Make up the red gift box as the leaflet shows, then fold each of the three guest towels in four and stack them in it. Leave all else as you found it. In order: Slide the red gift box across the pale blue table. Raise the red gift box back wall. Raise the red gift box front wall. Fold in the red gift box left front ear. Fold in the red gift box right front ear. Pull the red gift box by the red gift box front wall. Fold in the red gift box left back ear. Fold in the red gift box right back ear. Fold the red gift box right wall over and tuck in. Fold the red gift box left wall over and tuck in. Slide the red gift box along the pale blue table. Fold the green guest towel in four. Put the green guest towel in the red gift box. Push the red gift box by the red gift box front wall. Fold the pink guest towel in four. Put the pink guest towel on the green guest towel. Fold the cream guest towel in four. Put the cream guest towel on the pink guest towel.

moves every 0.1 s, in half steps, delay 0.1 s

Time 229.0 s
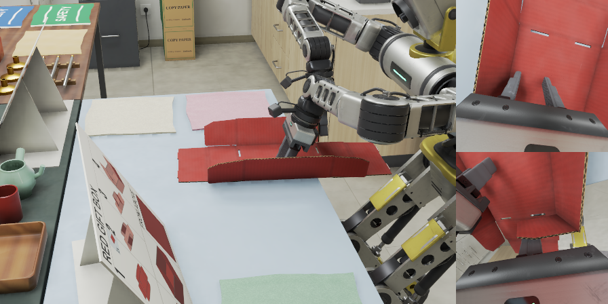C528 R564672592509594467497533594000e551608682 L532683568462592498494500600044e571619500

R534462534
R524454535
R516454531
R507472518
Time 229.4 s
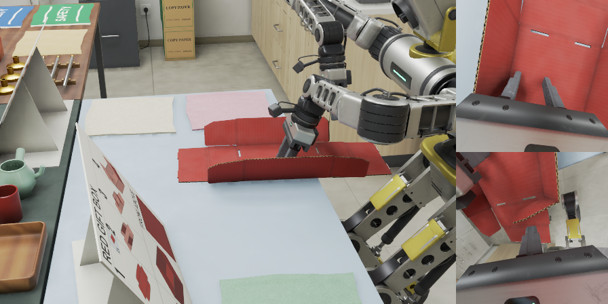C528 R571663599509594467497534594000e557604690 L532683568462592498494500600044e571619500

hold
hold
hold
hold
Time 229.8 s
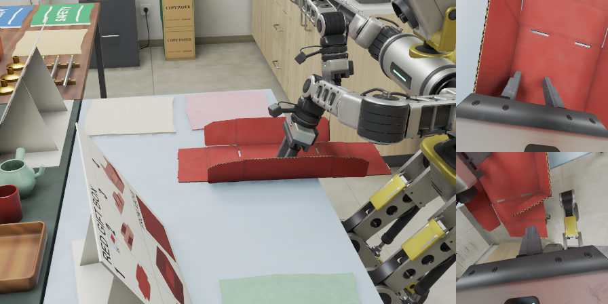C528 R572661601509594467497534594000e558604690 L532683568462592498494500600044e571619500

hold
R483500511500500503500
R464500522
R444500533500500503500
R432500541499500506500
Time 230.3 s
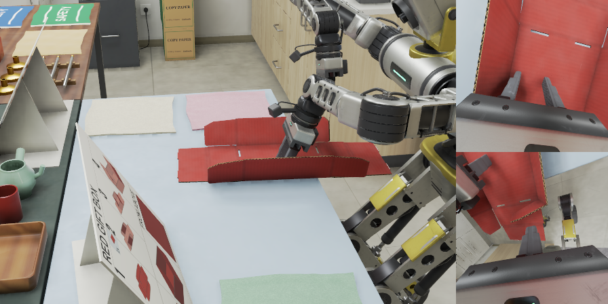C528 R565661605508594467496534594000e559607695 L532683568462592498494500600044e571619500

R425498544501500507500e523522543
R424500543501500507500e521518535
R422506531501500507500e510516518
R417512519499500506500e497514503
